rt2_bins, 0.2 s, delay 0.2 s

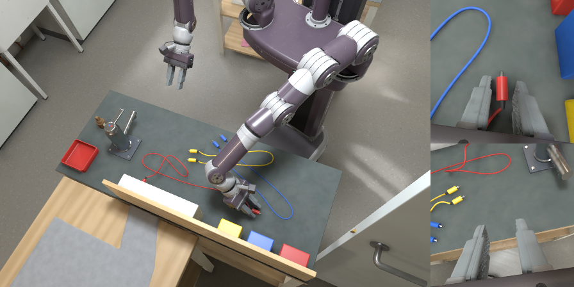R 433 -277 186, 62 17 -76, 25 -97 -1, 34. L 581 216 20, -8 63 -77, 99 15 1, 28. Base. Camera 828 396 1163, -28 -36 -89, -66 75 -9

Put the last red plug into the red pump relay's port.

0 128 128 128 128 128 128 162 128 128 131 128 128 128 178 128 128 128
